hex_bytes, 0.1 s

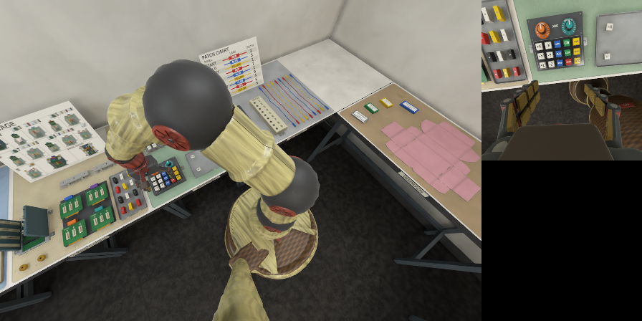R -359 717 260, 0 100 0, 90 0 44, 100. Camera 885, 0 89 45, 100 0 0

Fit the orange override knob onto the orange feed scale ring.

done
